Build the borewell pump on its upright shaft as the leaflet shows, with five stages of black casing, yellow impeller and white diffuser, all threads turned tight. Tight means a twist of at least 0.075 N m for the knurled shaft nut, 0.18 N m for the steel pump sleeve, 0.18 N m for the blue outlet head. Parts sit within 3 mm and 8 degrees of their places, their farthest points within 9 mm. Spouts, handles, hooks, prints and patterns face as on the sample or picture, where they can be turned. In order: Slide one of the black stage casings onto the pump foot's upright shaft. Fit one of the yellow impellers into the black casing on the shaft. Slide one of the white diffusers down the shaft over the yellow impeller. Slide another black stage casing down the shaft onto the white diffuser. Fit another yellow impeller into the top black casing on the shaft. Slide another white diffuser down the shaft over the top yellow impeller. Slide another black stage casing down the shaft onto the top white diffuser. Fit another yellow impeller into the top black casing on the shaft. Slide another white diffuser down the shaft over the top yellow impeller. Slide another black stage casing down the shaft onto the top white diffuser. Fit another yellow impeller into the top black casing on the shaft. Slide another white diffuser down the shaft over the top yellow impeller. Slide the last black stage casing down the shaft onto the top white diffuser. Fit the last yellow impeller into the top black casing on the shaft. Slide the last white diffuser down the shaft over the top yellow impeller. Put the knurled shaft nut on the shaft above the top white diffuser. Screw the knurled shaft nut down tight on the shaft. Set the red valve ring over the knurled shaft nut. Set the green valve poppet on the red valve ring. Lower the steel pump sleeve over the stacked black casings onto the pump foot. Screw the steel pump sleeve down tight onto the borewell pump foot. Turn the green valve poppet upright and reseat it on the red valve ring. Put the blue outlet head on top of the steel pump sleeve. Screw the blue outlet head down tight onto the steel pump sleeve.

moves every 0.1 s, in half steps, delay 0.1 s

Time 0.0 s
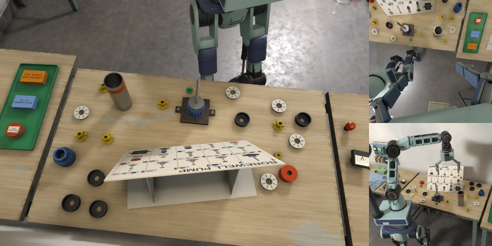C566 R462578400499600500404499472138e539513443

hold
B500499499
B500495495
B500490491
B500485486
B500480482
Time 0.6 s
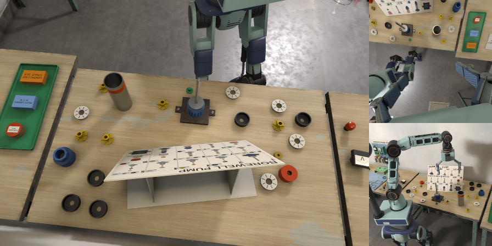C566 R459578401499600500403499474138e535513443

B499476478
B499473475
B499470472
B499467469
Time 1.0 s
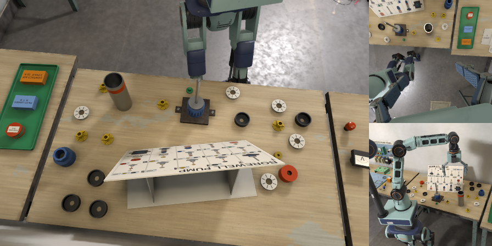C566 R444578405499600500402499481138e522513442

B499465468
B499463466
B499463465
B498463465
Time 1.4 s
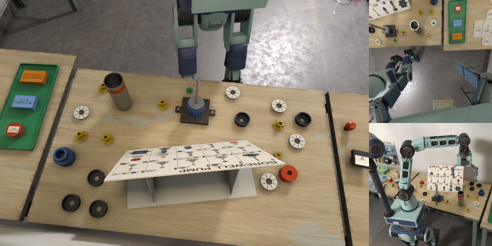C566 R424578413500600500400500491138e506513442

B498464466
B499465468
B499467469
B499470472
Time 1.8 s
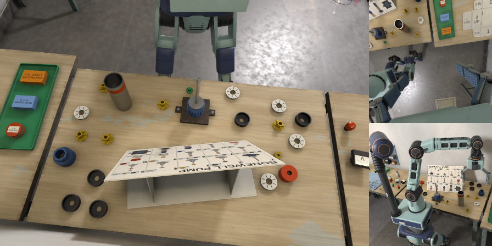C566 R405578424500600500400500501138e489513444

B499473475
B500477478
B500481482
B500485487
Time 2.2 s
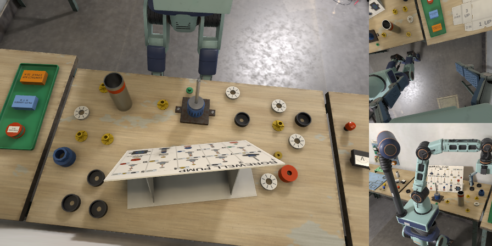C566 R392578432500600500400500508138e478513446

B499490491
hold
hold
hold
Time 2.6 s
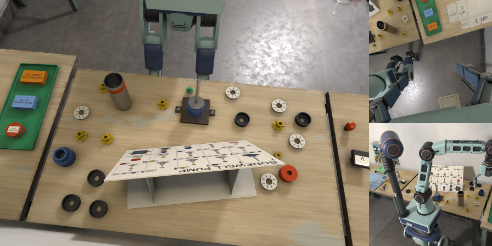C566 R388578435500600500401500511138e476513447

hold
hold
hold
R507512479
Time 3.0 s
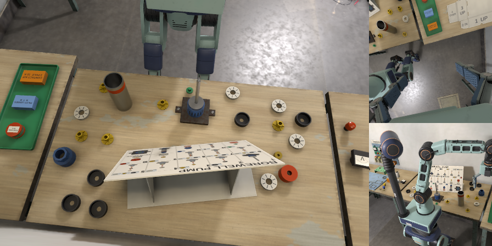C566 R389578435500600500401500510138e476513447

R513528459500500500460
R520542436500500500460
R524552421500500500460
R526556412500500500460
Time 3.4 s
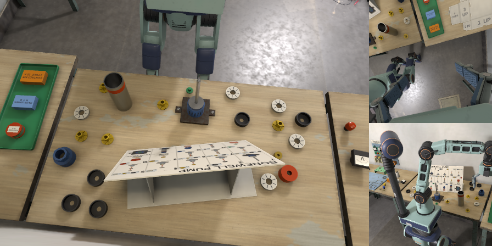C566 R392585425500600500401500511128e478512444

R528558409500500500460
R527558411500500500467
R525558414
R526558412
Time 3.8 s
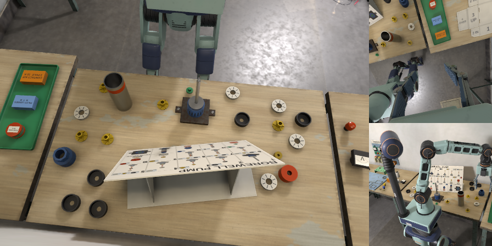C566 R398598406500600501401499511074e476513441

R527558411
R527558411
R527558411
R526558412
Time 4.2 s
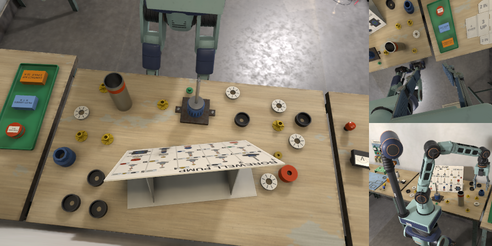C566 R404611386500600501401500510075e470515435

R526558412e462518471
R527558411
R527556414
R527556414
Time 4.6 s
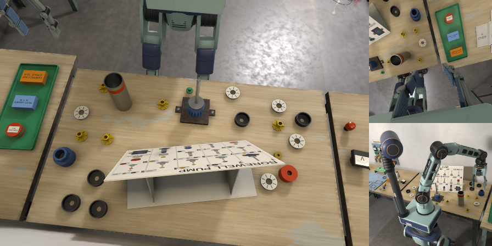C566 R410624367500600501401500510075e462520427

R526558412
R525558414
R526556412
R526558412
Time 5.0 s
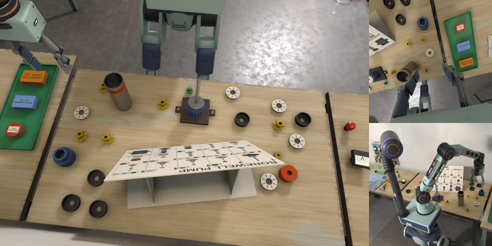C566 R416636348500600501401500510075e455528413

R527558411
R526556412
R526556412
R526558412
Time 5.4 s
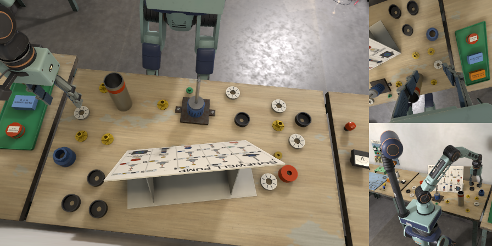C566 R422649328500600501401500511075e452540398

R527560411
R527558411
R526556412e504578436
R527556414
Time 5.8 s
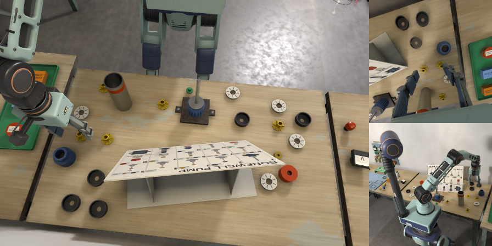C566 R428662309500600501401500511075e452556382

R525554417
R522546430
R515534447
R507516472
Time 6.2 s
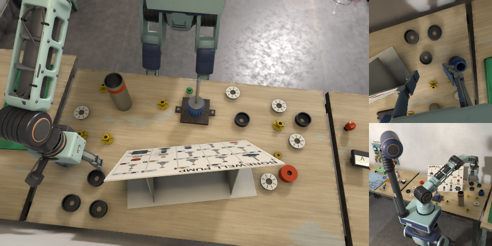C566 R434673293500600501401500511075e456574371

hold
R498498499
hold
hold
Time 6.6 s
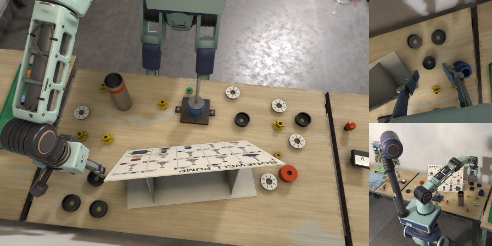C566 R434674290500600500401500511075e457575370

R500500500
hold
hold
R501518498500500500490
R504536495
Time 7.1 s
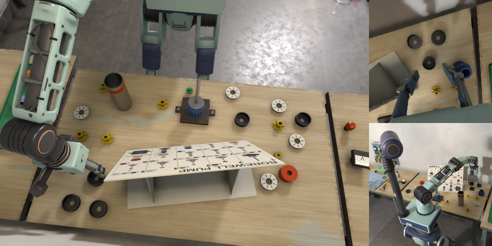C566 R434675290500600500401500511074e457576370

R505552494
R504558493
R503550497
R501534498
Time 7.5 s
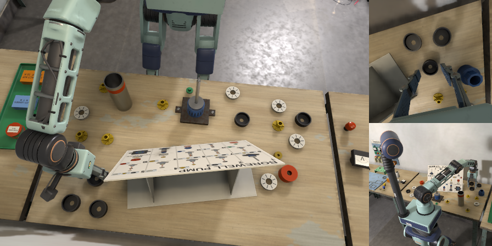C566 R435687289500600500401500511065e457584368

R501514498
hold
hold
R500500500500500500482
hold
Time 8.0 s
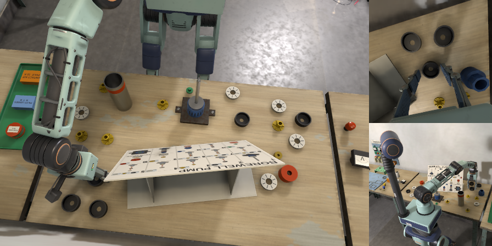C566 R435688289500600500401500511065e457585367

R500500500
hold
hold
hold
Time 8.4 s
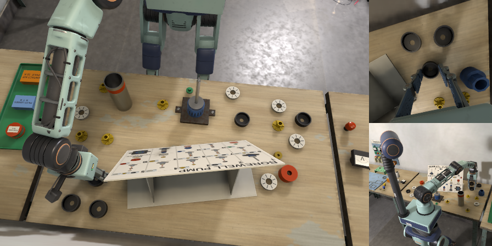C566 R435688289500600500401500511050e457585367

R500500500500500500495
hold
hold
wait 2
R500474500
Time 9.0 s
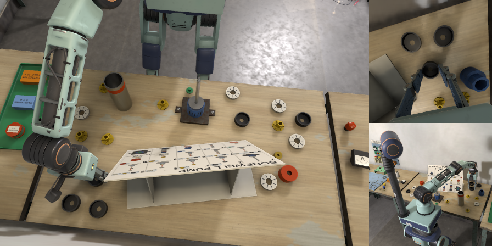C566 R435688289500600500401500511050e457585367

R500446500
R499414502
R500398500
R500386500
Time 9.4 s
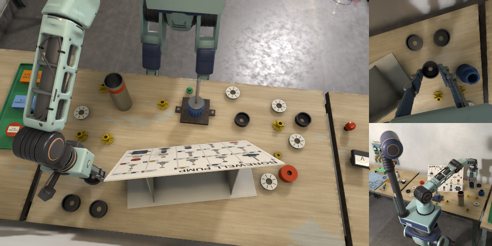C566 R435675289500600499401500511050e458575370

R502388501
R506388505
R512392510
R529398521e511432530
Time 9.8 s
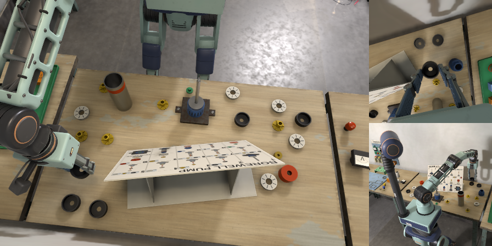C566 R436651290500600499401500511050e460563374

R549410535e514418543
R564434548
R576458558
R587480564
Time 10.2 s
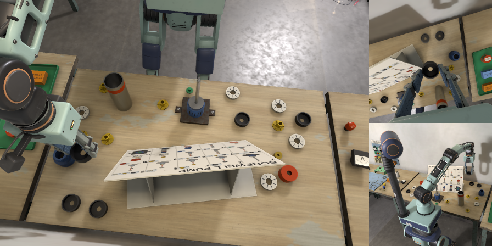C566 R447633298500600499401500510050e465543385

R589492566
R592498568
R590500567
R590500567
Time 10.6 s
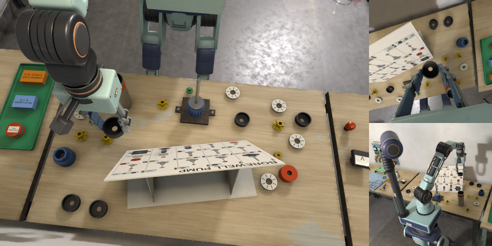C566 R467631313500600499401500510050e474529397

R590500567
R590500567
R589500566
R589500566
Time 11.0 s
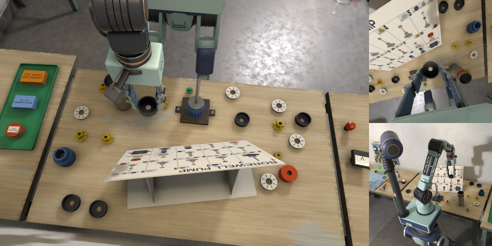C566 R486632328500600499401500510050e483520407

R589500566
R589504566
R585508563
R573508553
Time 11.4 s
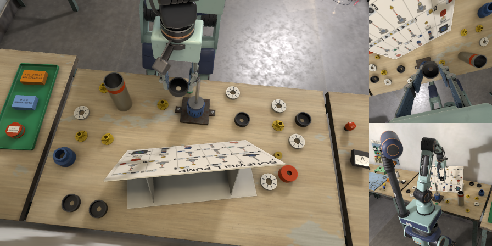C566 R506632342500600499401500510050e492515417

R552508538
R527506520
hold
hold
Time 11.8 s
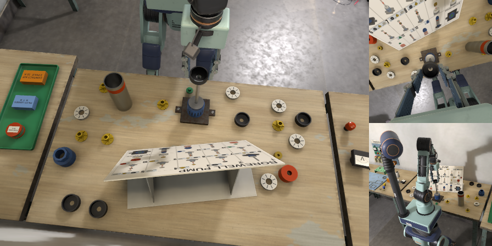C566 R515634349500600500401500510050e494514419

hold
hold
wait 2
R500514500
R500530500
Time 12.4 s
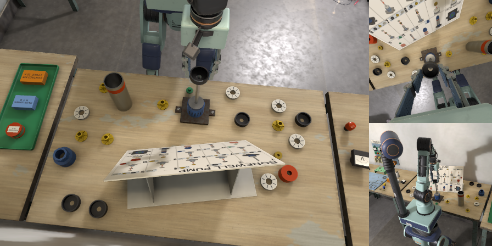C566 R515634349500600500401500510050e494515418

R500540500e488510474
R500546500e487512469
R500564500e489518457
R500580500
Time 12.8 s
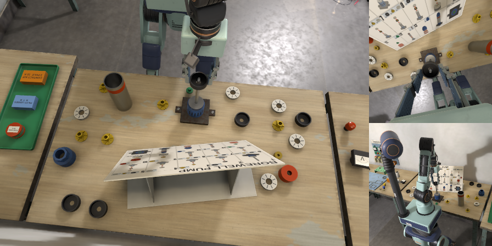C566 R515643349500600500401500510050e491517411

R498592499
R498592499499500502500
R500582500
R500564500
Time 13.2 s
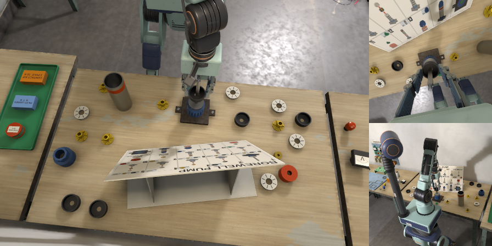C566 R515663349500600501401500510050e491525397

R499546502
R500528500
R500512500
hold
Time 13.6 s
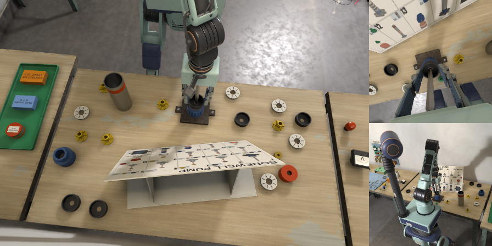C566 R515671349500600500401500510050e492528392

hold
R498504499500500500516
R498500499
R500498500
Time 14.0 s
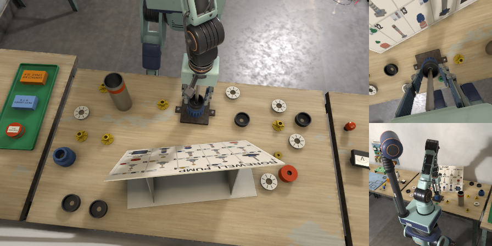C566 R515671349500600500401500510056e492528392

hold
hold
hold
hold
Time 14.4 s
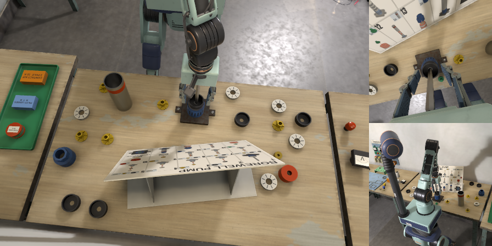C566 R515671349500600500401500510066e492528393

hold
R500482503
R501464514
R504460539
R508466566500500500479
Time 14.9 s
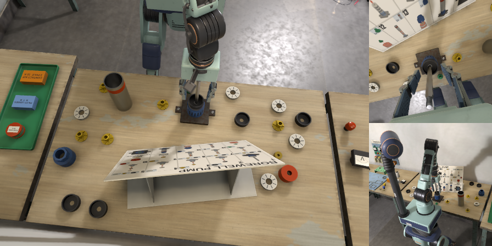C566 R515665353500600500401500510066e492523399

R502476567
R491486555
R466506529503500500500
R442524504
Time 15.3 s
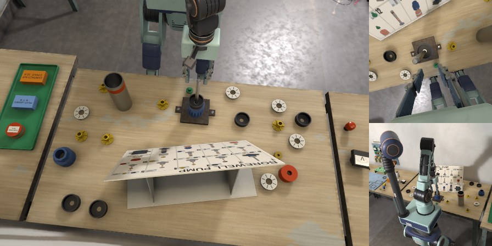C566 R513662364500600499401500510045e493518408

R425538484
R420542475e451528459
R418544471
R421542471
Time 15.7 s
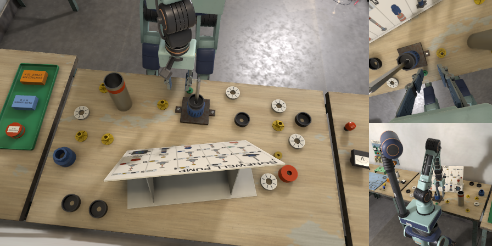C566 R496671360500600500401500510045e483524400

R437534476
R456522484
R475512492
R493504496
